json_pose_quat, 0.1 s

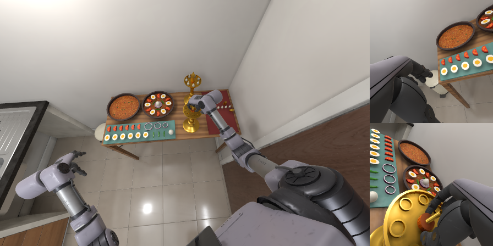R 550 -341 1089, 2 0 -100, 94 35 2, 17, tips 13 24 124, 22 68 125, 5 44 66, -12 42 58, -27 39 53. L 583 361 1143, -7 -3 -100, -99 11 7, 96, tips 15 12 123, 26 -105 124, 5 -106 125, -16 -106 122, -40 -102 103. Base. Camera 210 -35 1824, 35 -24 -90, -57 -82 0
{"right": {"position": [0.550, -0.341, 1.089], "rotation": [0.008, 0.570, 0.822, 0.005], "gripper": 0.017, "thumb": [0.013, 0.024, 0.124], "index": [0.022, 0.068, 0.125], "middle": [0.005, 0.044, 0.066], "ring": [-0.012, 0.042, 0.058], "little": [-0.027, 0.039, 0.053]}, "left": {"position": [0.583, 0.361, 1.143], "rotation": [0.036, 0.665, -0.746, -0.011], "gripper": 0.096, "thumb": [0.015, 0.012, 0.123], "index": [0.026, -0.105, 0.124], "middle": [0.005, -0.106, 0.125], "ring": [-0.016, -0.106, 0.122], "little": [-0.040, -0.102, 0.103]}, "base": [0.000, 0.000, 0.000]}

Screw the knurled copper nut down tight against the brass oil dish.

{"right": {"position": [0.551, -0.340, 1.090], "rotation": [0.002, 0.338, 0.941, 0.009], "gripper": 0.016, "thumb": [0.013, 0.025, 0.124], "index": [0.022, 0.067, 0.125], "little": [-0.028, 0.039, 0.053]}}
